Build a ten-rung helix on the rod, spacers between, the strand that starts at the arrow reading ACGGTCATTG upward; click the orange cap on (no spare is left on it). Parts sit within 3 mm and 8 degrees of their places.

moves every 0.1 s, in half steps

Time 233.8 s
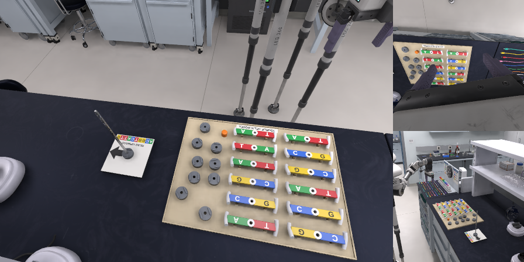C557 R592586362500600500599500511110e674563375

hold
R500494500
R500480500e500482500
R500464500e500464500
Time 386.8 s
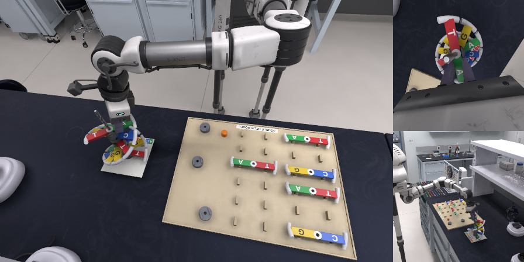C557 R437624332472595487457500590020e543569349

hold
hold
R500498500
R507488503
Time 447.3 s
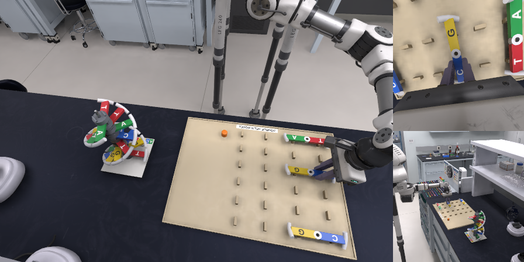C557 R588661310469595506519500598019e629608393

R500486500500500500490
R499470502
R492446504
R480430503500502500500
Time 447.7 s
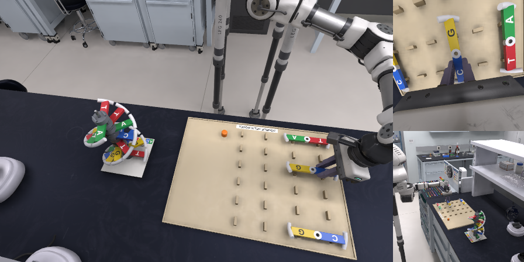C557 R588657310469595506519500598019e630605393

R450430507500506500500
R423438512500510500500
R407450514500512500500
R403456515502512501500
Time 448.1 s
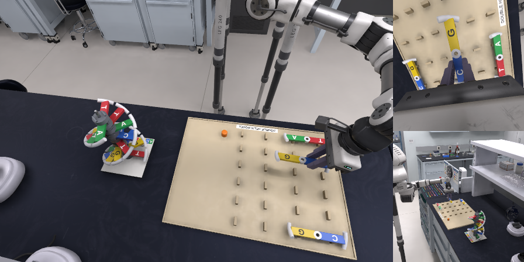C557 R573641312470595507525501597019e628598388

R401460514502512501500
R401460514500512500500
R400458516500514500500
R401458514500514500500
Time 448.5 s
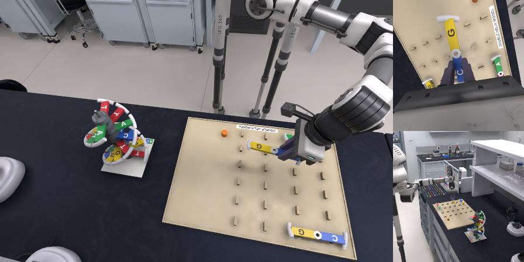C557 R551632315471595510534500594019e622593379

R401460514499512502500
R401460514499512502500
R403460515500512500500
R402460517502512501500
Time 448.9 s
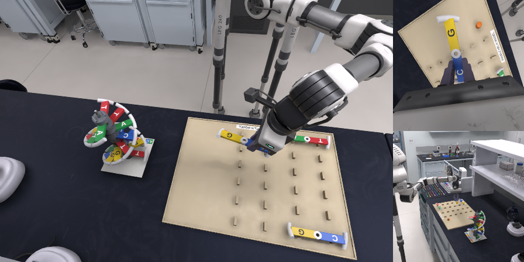C557 R530624318473595513543500591019e611587368

R403460515501512503500
R401460514499512502500
R401460514500512500500
R401458514500512500500
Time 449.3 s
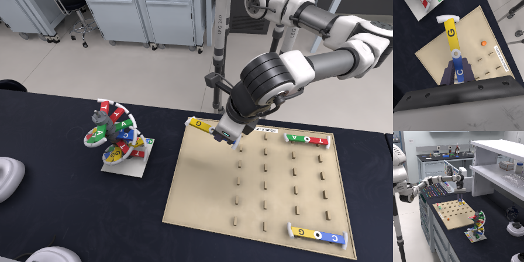C557 R509615320474595516551500586019e597581359

R403460515499512502500
R403460515499512502500
R403460515500512500500
R400460516500514500500
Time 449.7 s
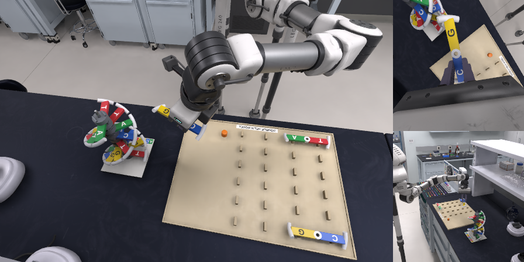C557 R487606323475595518558500581019e578575352

R400462516499514502500
R401464514499512502500
R399468513500512500500
R398472515500512500500
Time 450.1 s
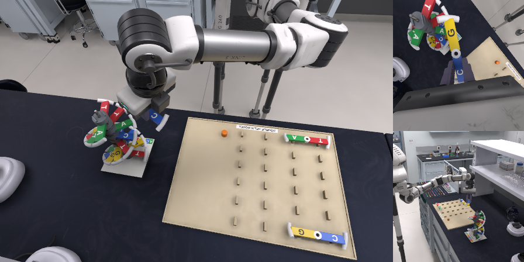C557 R468599326477595520565500576019e557570349

R403482515497512501500
R412490514497510501500
R432500511499508502500
R451506505
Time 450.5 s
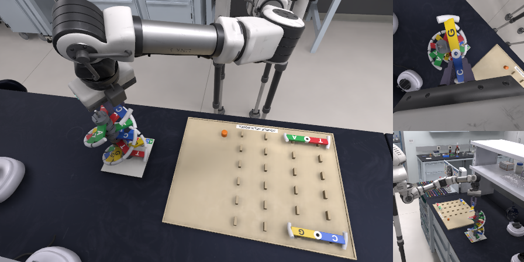C557 R447596329479595522572500569019e537567351

R471506502500502500500
R482504502500502500500
R490502503
R495500502
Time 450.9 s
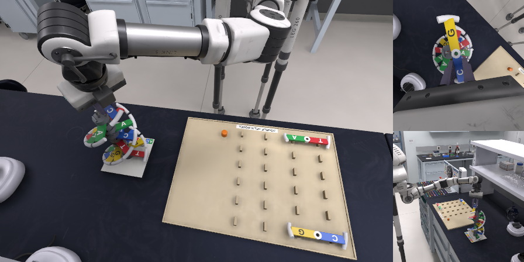C557 R442597329479595522573500569019e532568352

R498500499
hold
R500500500
hold
hold
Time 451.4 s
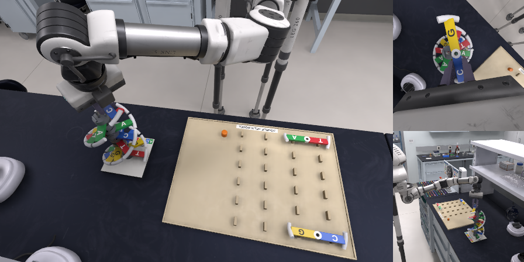C557 R441597329479595522573500569019e532568352

R495500496
R488500493
R481502489500502500500
R477504487
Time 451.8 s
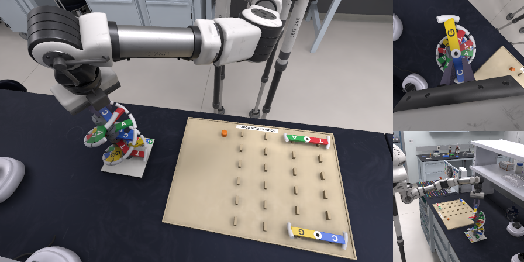C557 R439597327479595523573500568019e528568353

R481506489
R486506493
R493508495
R498510499
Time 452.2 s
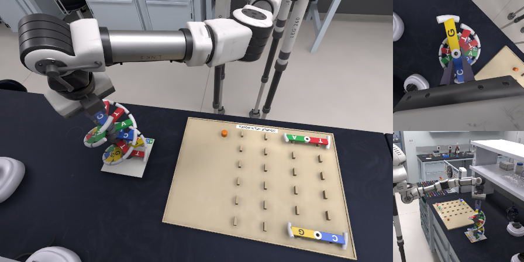C557 R436599326479595523573500568019e524568354

R500512500
R500516500
R500526500
R500532500
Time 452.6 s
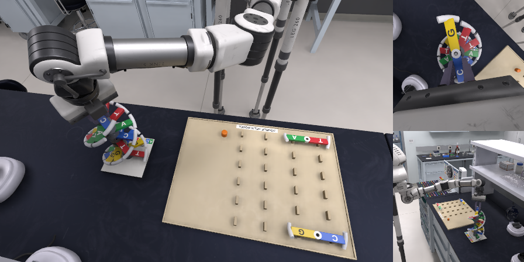C557 R436603326479595523573500568019e525570353

R500528500
R500518500
R500508500
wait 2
R500502500
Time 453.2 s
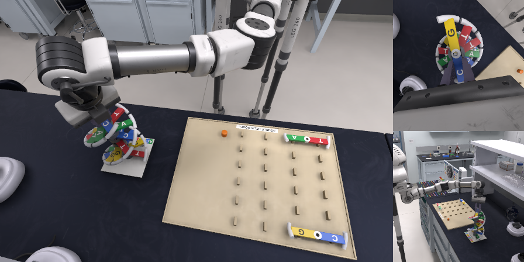C557 R436606326478595523573500568019e526572352

R500500500500500500513
hold
hold
hold
R501498498
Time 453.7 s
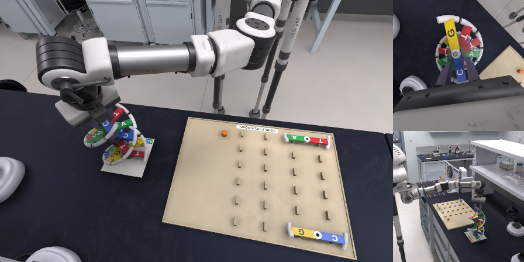C557 R436606326478595523573500568032e526572352

R507488494
R512476490
R523460483
R533450485500498500500
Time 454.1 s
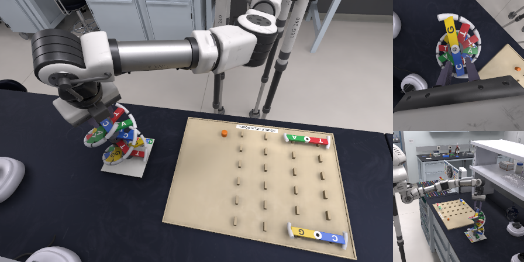C557 R439601324478595523573500568032e527570353

R553456507500492500500
R570472537502486501500
R580490553504482501500
R585506559504480501500
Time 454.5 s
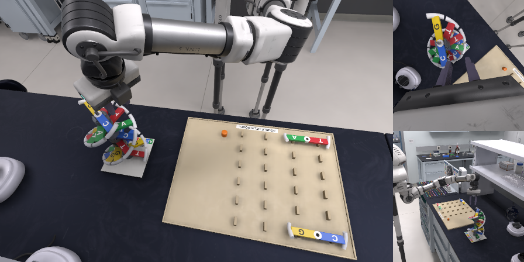C557 R452595330476595521567501575032e545567350

R586526556503478503500
R586544545503478503500
R584558533505480504500
R579570523506480502500
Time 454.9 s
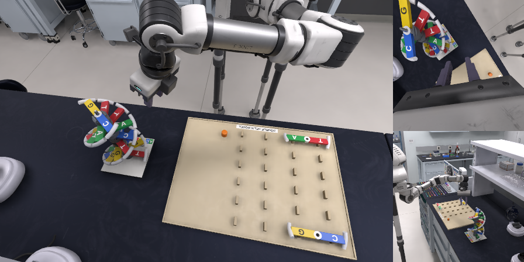C557 R470603340470594518554501584032e571573350

R577578518504480501500
R575578515503480503500
R574578515503480503500
R574578515501482503500
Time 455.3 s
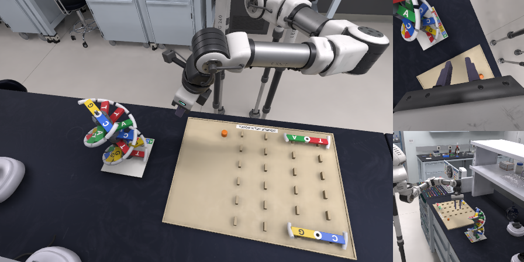C557 R485618343466593515542501591032e592584356

R574578515501482503500
R574576513503480503500
R574576513503480503500e576554558
R572576514501482503500e571554563
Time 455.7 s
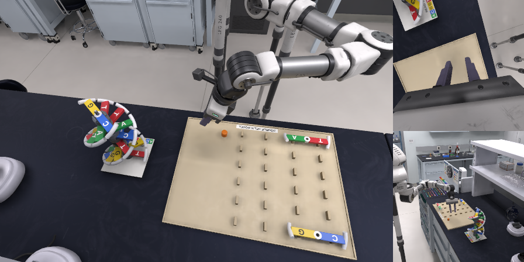C557 R503637347461591511527500596032e610595368

R566566512501484503500e562546564
R556554510501486503500
R540542506500488500500
R526530503500492500500
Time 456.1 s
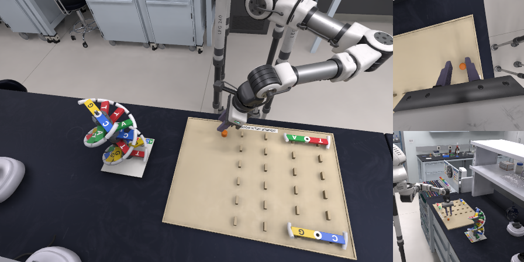C557 R514648349458590507517500599032e621603380

R515516501
R507508503500498500500
R504504501
hold
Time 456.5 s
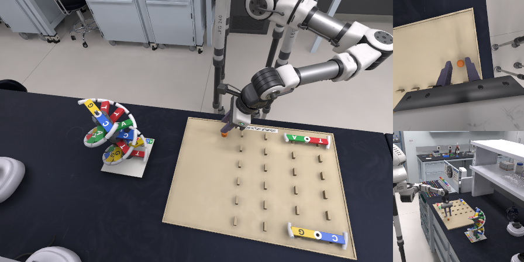C557 R517651350458591506514500599032e623604383

hold
hold
R500514500
R500532500
R500544500
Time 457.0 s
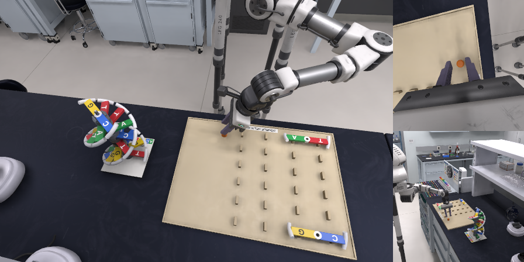C557 R517655350458591506514500599032e623606383

R500546500
R500536500
R500522500
R500510500
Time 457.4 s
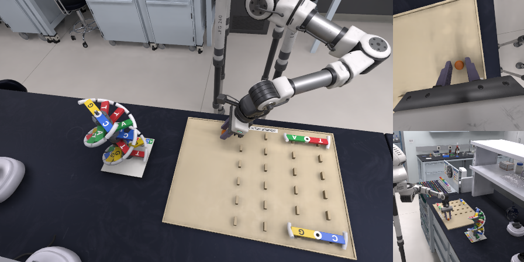C557 R517662350458591506514500599032e623609384

hold
hold
R500500500500500500481
hold
hold
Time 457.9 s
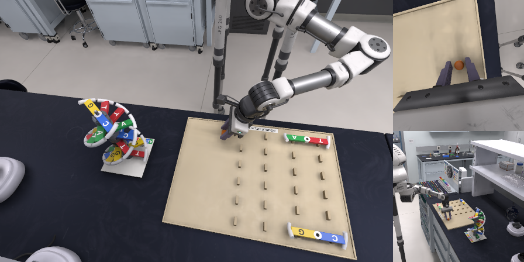C557 R517663350458591506514500599029e623609384

hold
hold
hold
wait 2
R500486500500500500490
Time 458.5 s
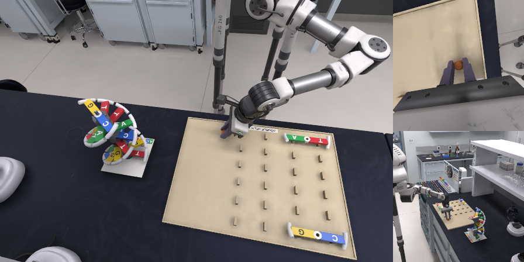C557 R517663350458591506514500599021e623609384

R498468499
R488444498500496500500
R474424497500492500500
R454414491500486500500
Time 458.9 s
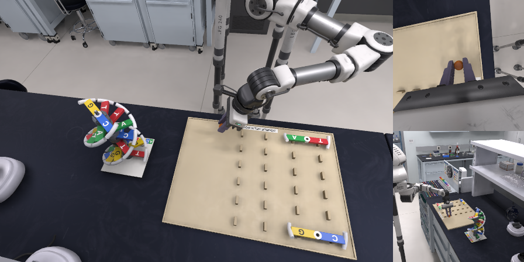C557 R514651349458591504511501599021e622604380

R438414488500482500500
R430416487502478501500e447456442
R428416486502478501500
R428416486499478502500
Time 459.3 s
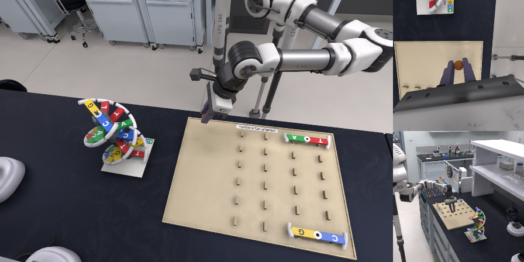C557 R498631345458591498494500600021e611593368

R428418486499476502500
R426418485499476502500
R426418485500478500500
R426418485500478500500
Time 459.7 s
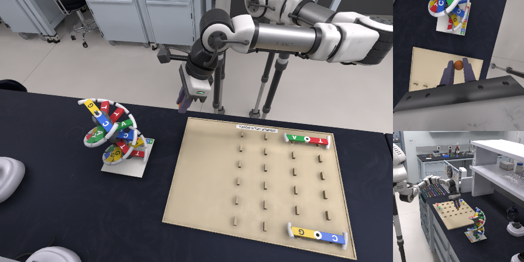C557 R482613342459591490476500597021e596579358

R423422484500476500500
R416432484499476502500
R409440481499476502500
R403454479499474502500
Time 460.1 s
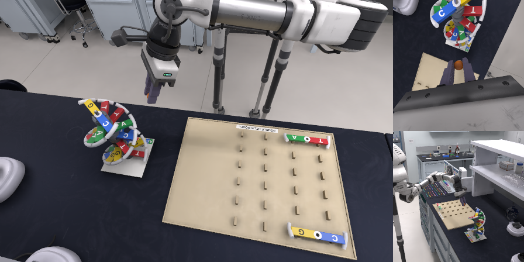C557 R464598338461591483459499591021e577565353

R401466480498474499500
R403480481498476499500
R409492481499480502500
R427500483499484502500
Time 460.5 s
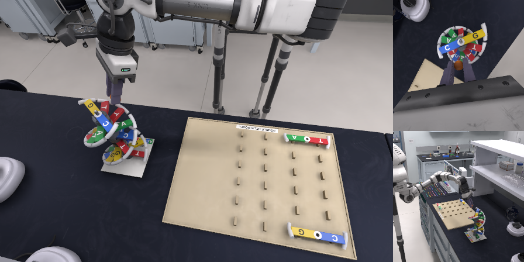C557 R443595333465591477444500583021e554558352

R449504487499490502500
R469504493497494501500
R482502496500496500500
R490500498500498500500
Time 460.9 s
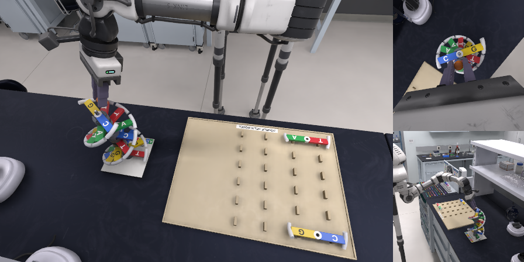C557 R437595332466591475440500580021e545557353

R494502498500498500500
hold
hold
hold
R495500496
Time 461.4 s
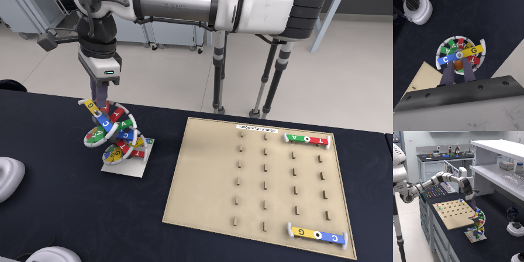C557 R436595332466591474440500580021e545557353

R488500493
R482504491
R479506488
R481506489
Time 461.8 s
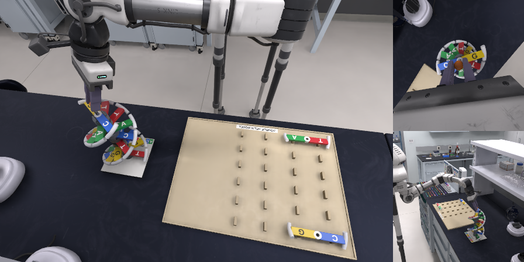C557 R433596329466591475440500580021e541558353

R486506493
R493506495
R498508499
R500510500
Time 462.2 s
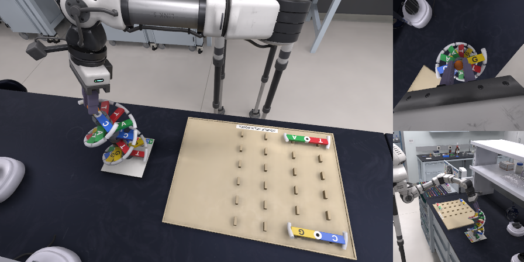C557 R431597329466591475440500580021e539559353

R502514501
R502516501
R500516500
R500514500
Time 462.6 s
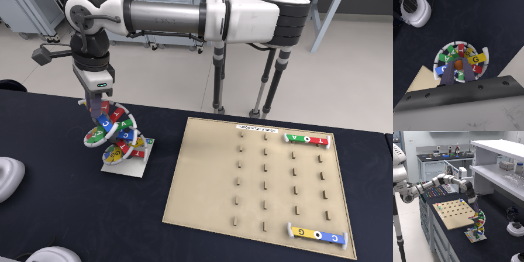C557 R431601329466591474440500580021e540560352

R500512500
R500516500
R500518500
hold
hold
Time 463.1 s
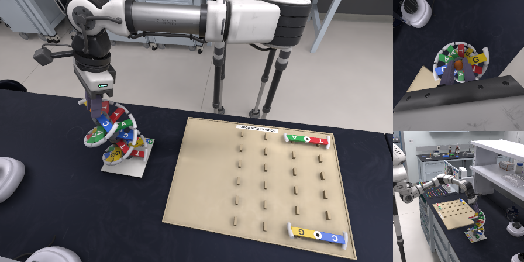C557 R431601329465590474440500580021e540560352

hold
R502506501
R502498501
R502496501
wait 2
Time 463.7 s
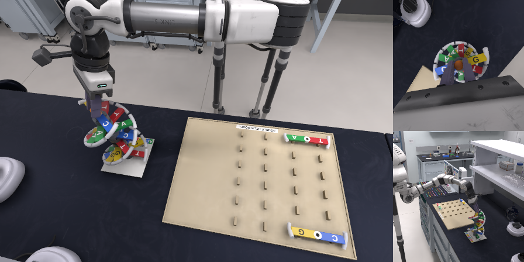C557 R431601329466591474440501580021e539560352

R502494501500500500513
hold
hold
hold
R500500500
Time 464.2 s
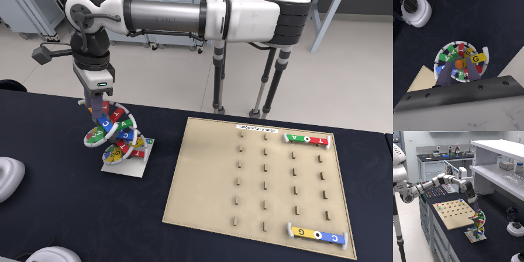C557 R432600329466591474440501580034e540560352

hold
R501494503
R507482505
R515460510
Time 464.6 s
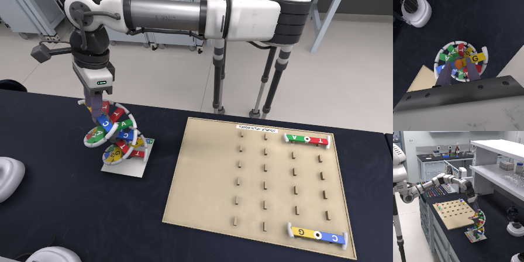C557 R432599329466591474440500580034e540559353

R525436518e516484504
R530422522e516492502
R530422522e514488503
R525436518e506496500
